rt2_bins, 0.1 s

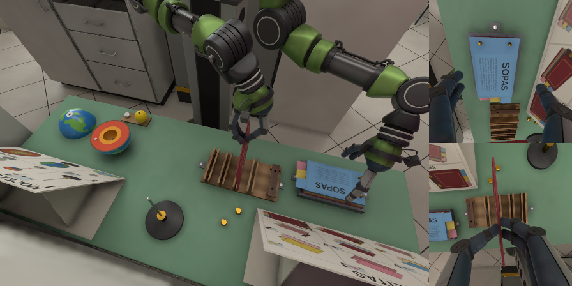R 355 337 178, 24 3 -97, 19 -98 2, 0, tips 0 -8 144, 12 6 146, -12 6 146. L 297 626 106, 8 -10 -99, 99 12 7, 124, tips 0 71 146, 12 -70 146, -12 -70 147. Base. Camera 684 419 653, -49 -26 -83, -45 89 -1

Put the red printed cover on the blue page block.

0 131 125 142 133 136 135 255 128 128 128 128 128 128 128 128 128 134 118 137 122 118 120 1 128 128 128 128 128 128 128 128 128 128 128 128
